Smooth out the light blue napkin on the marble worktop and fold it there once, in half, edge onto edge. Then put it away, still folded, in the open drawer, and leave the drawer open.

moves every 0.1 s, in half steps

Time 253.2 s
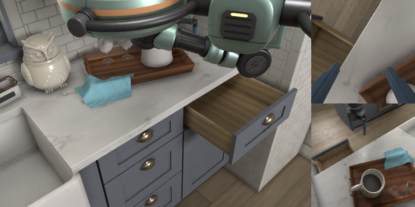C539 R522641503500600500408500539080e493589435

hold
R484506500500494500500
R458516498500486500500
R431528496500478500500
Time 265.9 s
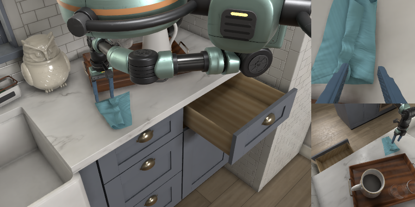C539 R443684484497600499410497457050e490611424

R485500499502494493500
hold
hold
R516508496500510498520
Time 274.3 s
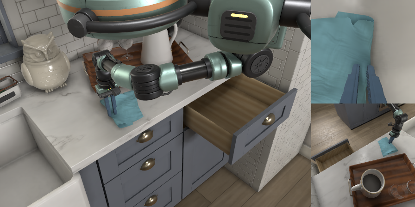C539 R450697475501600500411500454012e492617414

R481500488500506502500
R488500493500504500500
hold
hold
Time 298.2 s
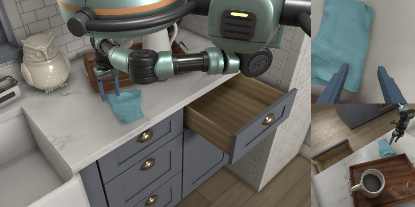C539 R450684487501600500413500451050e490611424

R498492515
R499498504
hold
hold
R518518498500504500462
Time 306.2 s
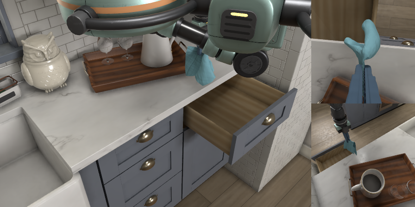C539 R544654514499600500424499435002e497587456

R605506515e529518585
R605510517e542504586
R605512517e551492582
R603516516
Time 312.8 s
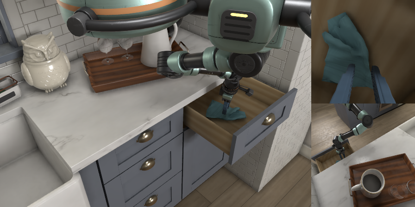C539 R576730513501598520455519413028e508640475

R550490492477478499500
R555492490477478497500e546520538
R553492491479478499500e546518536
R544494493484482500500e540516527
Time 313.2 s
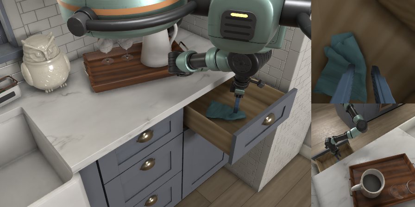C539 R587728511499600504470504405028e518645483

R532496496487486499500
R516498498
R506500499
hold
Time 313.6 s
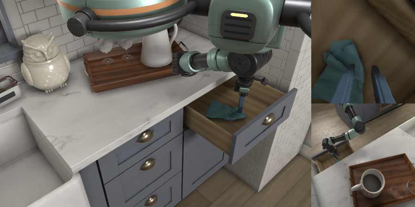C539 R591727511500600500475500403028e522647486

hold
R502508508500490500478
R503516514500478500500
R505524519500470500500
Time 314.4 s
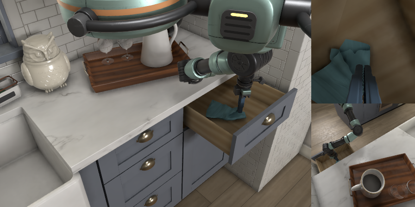C539 R593736518500600500513500401002e527654484

R505528513500474500500e522548472
R502536510500486500500e522544472
R499542506e520538474
R500534502e517528477
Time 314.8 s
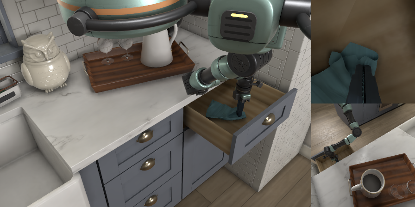C539 R593744519500600499522499402002e532664478

R502520500e511518485
R502510493502510500500
R501504487500518500500
R503504481500524500500
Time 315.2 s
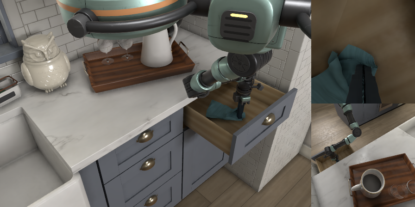C539 R594745518500600500515500401002e533666476

R504504476500528500500
R504504476498528500500
R504504476498528500500
R504504474500526500500
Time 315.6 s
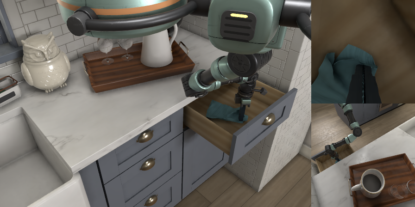C539 R594745513500600500492500400002e531665476

R502504475500524500500
R501504477498522500500
R502502481498520500500e493488506
R501486487e489486507
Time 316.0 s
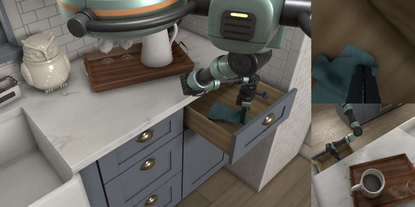C539 R595745509500600500477500403002e530664476

R499468494500506500540
R491456498500506500540
R485450498500510500540
R477446497498516500534
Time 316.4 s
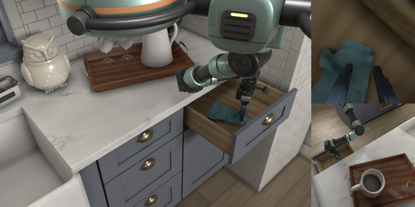C539 R593737509500600501473500404036e526660477

R468444497498522500500
R470454497500520500500e466464502
R479468497500514500500
R489484499500508500500
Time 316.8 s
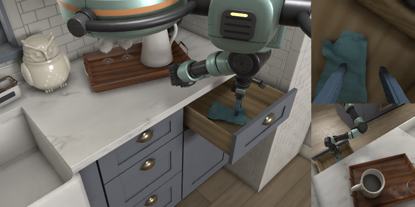C539 R587726508500600500459500409055e519653477

hold
hold
R515512519498500500478
R533522541
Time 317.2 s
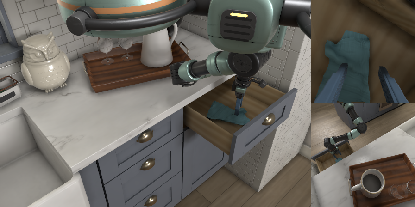C539 R589728511500600500458500409046e520654479

R545532559500500500500
R551536564e564510542
R545532557e559504537
R533522543e546502526
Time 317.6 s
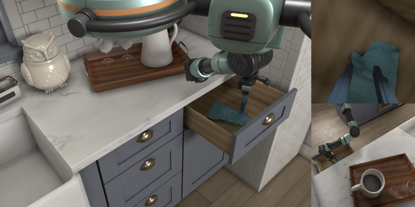C539 R599735524500600499458499409033e534656487

R520512524
hold
hold
hold
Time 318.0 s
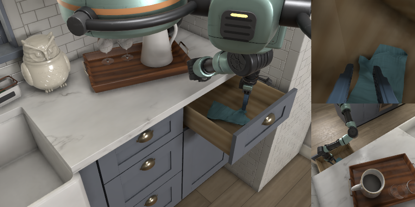C539 R601736526500600500458500409033e537656489

R499512502
R499524502
R500530502
R501530504
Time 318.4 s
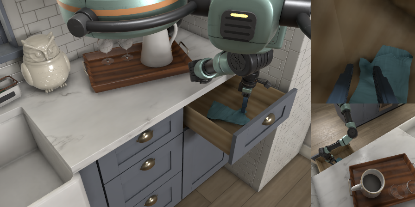C539 R601741526500600500458500409033e538658488

R500530502
R500526502500500500489
R500516498
R496504493500500500480
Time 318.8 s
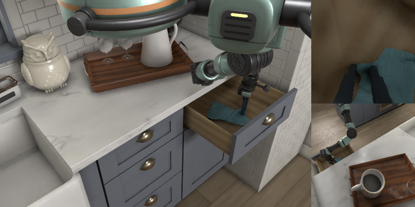C539 R600745526500600500458500409016e540659487

R496500491
R496500491500500500494
R494500491500500500494
R496500491
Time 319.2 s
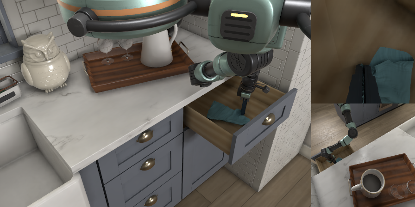C539 R599745524500600500458500409002e538660486

R498500492
R497498495
R497488495e490490502
R496476493
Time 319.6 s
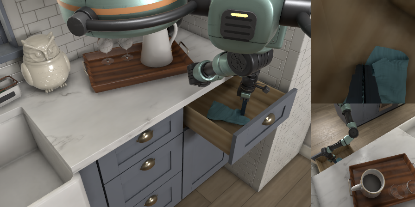C539 R599744523500600500458500409002e537659486

R496472491
R496474493
R497484497
hold
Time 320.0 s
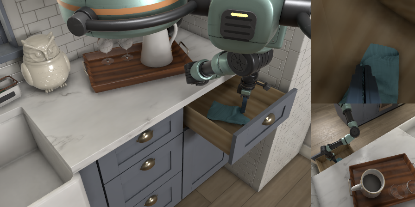C539 R598739521500600500458500409002e534658485

hold
hold
R500486498493500504500
R501470496485500508500
R500460492480500509500
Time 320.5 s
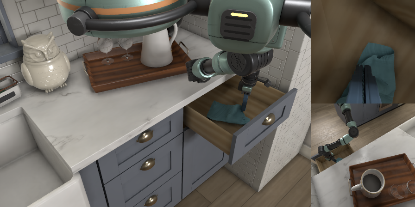C539 R598735520496600493459492409002e536657488

R498458490478500510500
R495462487480500509500e516478525
R493468481482500509500
R490474478482500509500
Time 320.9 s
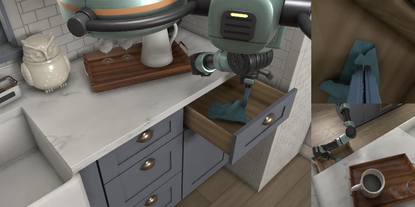C539 R597727517490597477460475412002e539652493

R491480480483500508500
R495488489491500504500
R499496496
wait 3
R500500500
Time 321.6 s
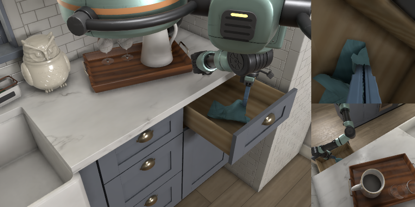C539 R596725515487595472460469414002e541652494

hold
R498502490
R492504475
R489508466
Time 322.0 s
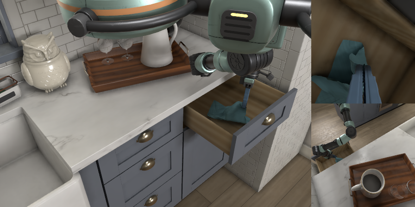C539 R595725511487595472460469413002e539653492

R488508462
R488510462
R491514465e484506485
R497518470
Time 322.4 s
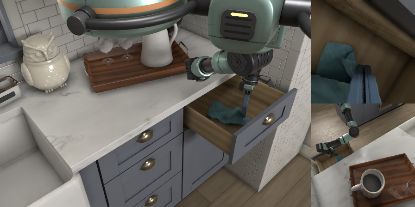C539 R593728503487595472460469413002e535655488

R498520476
R498516482
R500506490
hold
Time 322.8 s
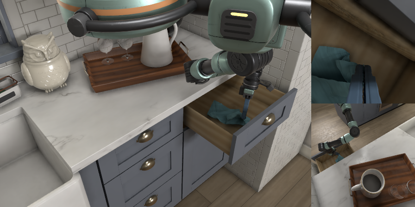C539 R592731500487595472460469414002e534657486

hold
hold
hold
R496498516504494499500
R491496529509490496500
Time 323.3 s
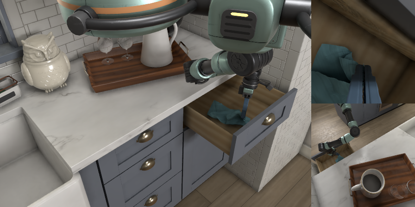C539 R592730502489596474463471412002e533657486

R488496536511488495500
R490496535509486496500
R490498535510486498500
R492502535510486498500
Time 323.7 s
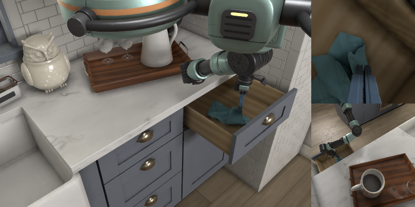C539 R590730509493598479470478407002e530656485

R492506535510484498500
R494510532508484498500
R495510530508486498500
R496508526506490499500e499498502
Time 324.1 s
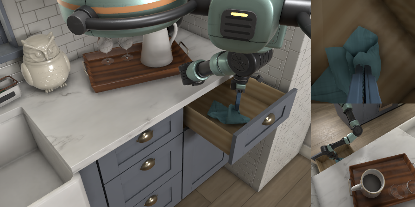C539 R588732517497599485482485403002e529657483

R496506516504494499500e497496503
hold
hold
hold
R501500498498500500500
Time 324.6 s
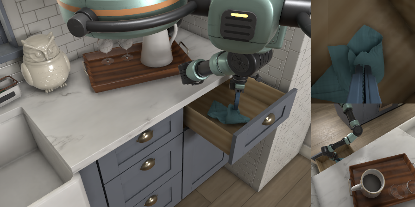C539 R588732518498599486483486402002e529656484

R507500486492498502500
R514500474484498502500
R518500465480498503500
R520500462478496503500
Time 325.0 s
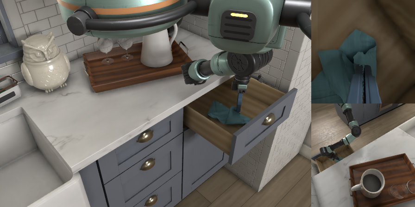C539 R590732513496597476485476404002e532657485

R520502464478496503500
R521504468480498503500
R523508478488498501500
R528514489
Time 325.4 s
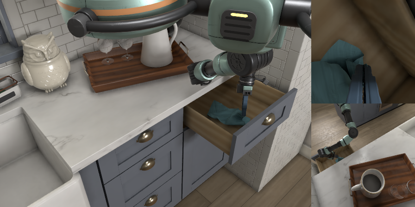C539 R595733507495593463488463408002e538659487

R530518497498500500500
R529520501
R524520506
R521518509
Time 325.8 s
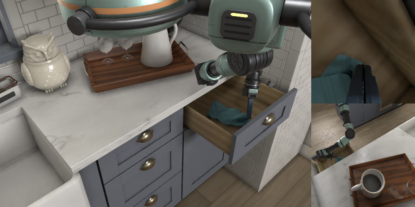C539 R601737507495592462488462408002e545661488

R518516514502500500500
R514516517e524494513
R514516517
R514514515
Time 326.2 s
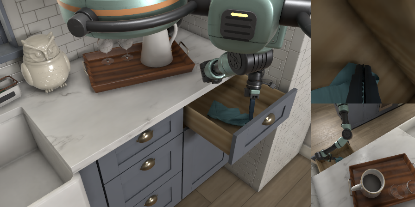C539 R605741510495593463488462408002e550660491

R508508508
hold
R500500502
hold
R500500500500500500518
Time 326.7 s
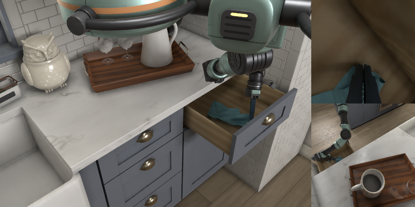C539 R606742511495593463488463408002e552660491

R500500502
R499500506
R501500512
R502498516
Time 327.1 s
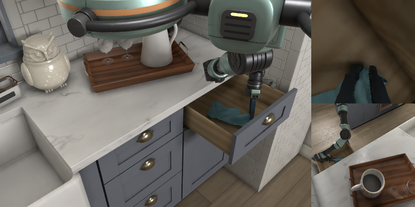C539 R606742513495593463488462408020e553659492

R503496520
R502494524
R504482524
R503468522
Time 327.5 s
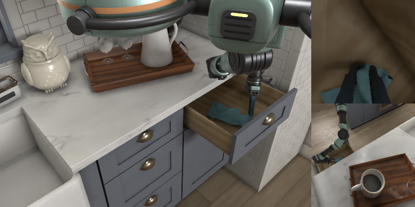C539 R607741517495593463488462408020e556657494

R502456518
R500452516500502500480
R494462516504508501500
R489478515508516500500e484482510
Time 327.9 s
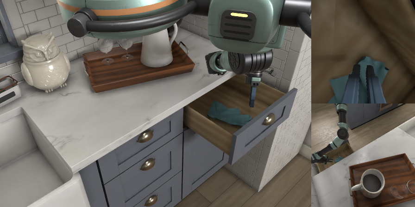C539 R607731521494593464485464408003e555654496

R487490514512524499500
R487496514516528498500
R489502513516530500500
R487502514516532500500
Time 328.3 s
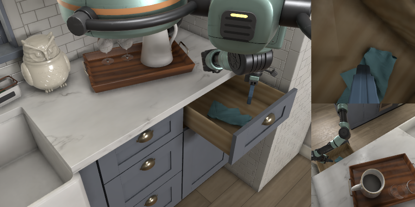C539 R604729524489597477466474409000e551652497

R487502514516532500500
R485504514516530498500
R485504516516530498500
R487504515516532500500e477488499
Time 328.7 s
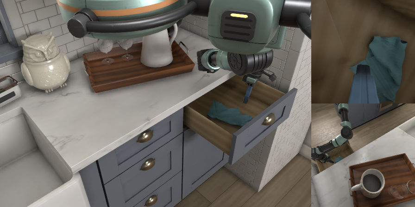C539 R601730528486599492445486418000e546651496

R487504514516532500500
R487502515516530498500
R487502515516530498500
R487502514515530501500
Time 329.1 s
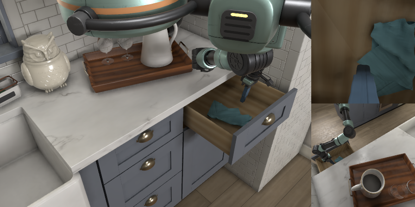C539 R598731531486599508427496432000e540649495

R490502511513524501500
R496502507508516500500
R497502503504508499500
hold
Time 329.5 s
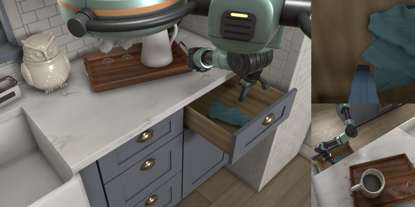C539 R596731533488598517418500442000e537648494

R500500500
hold
R500502500
R499514502505504503500
R496526507507510504500e507500502
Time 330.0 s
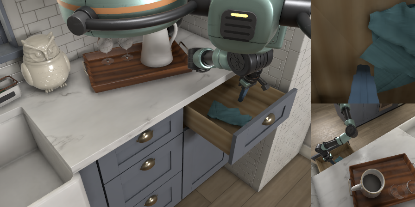C539 R596732533487597518418500443000e537648494

R496532509507514504500
R494532510510514506500
R496534507510514506500
R496534507510514506500
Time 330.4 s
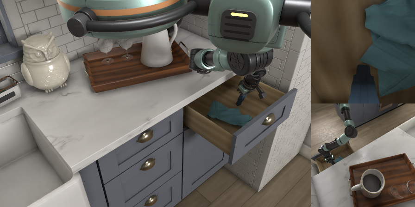C539 R595739534486596525413500451000e539650494

R496528507507510504500
R499520504504506501500
R499516502
R499512502502500500500
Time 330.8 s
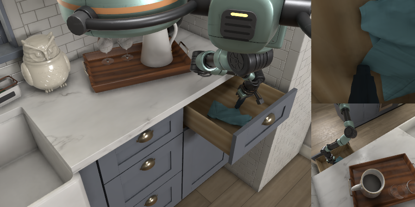C539 R594745536485594530410500457000e540652493

R494506510505494503500
R486504518505486505500
R479504524507482504500e509500504
R476504527509482504500
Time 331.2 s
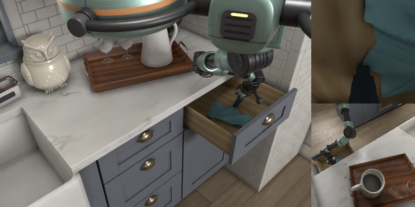C539 R592745539481592533414500450000e542652494

R473504525510482506500
R473504523508482508500
R470504522508482508500
R470504520508482506500
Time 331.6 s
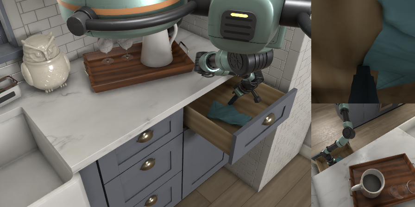C539 R587745544473589536420500440000e544653494

R471504517508484506500
R475504514508486506500
R485504508
R495504503500496502500
